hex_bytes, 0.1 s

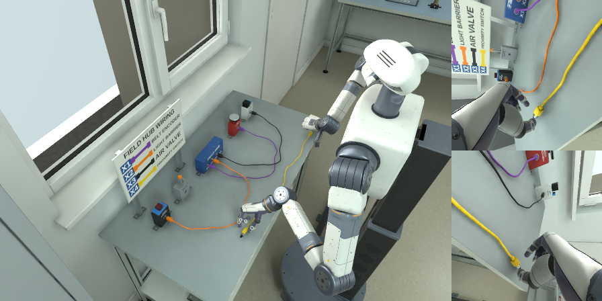R 447 1164 1267, 34 80 49, -83 0 56, 16, tips 15 25 124, 15 69 125, 6 44 74, -10 40 66, -22 39 59. L 75 1165 689, -33 80 -51, 84 0 -54, 16, tips 15 -25 124, 15 -69 125, 7 -44 74, -10 -40 66, -21 -39 59. Base. Camera 1201, 0 72 69, 100 0 0

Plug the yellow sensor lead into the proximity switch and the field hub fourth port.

800800800800800800D53800800800800800800800800800800800800800800800800800800800800800D42800800800800800800800800800800800800800800800800800800
